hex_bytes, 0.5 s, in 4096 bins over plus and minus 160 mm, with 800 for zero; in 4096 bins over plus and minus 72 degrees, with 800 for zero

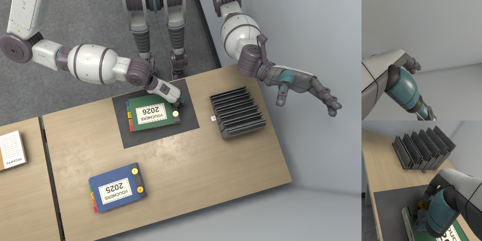R -34 1143 322, 4 100 -1, 86 -4 -50, 8, tips 23 38 134, 26 78 135, 9 55 92. L 339 665 173, -7 -56 -83, -100 -2 10, 119, tips 21 14 152, 30 -130 154, 6 -130 154. Base. Camera 1189, 1 98 19, 100 -1 0

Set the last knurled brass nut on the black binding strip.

7ED7EC7FC7F77CCD97FFF8078317ED8037CA7EA8018047A4800800800800800800000800800800800800800800800800800800800
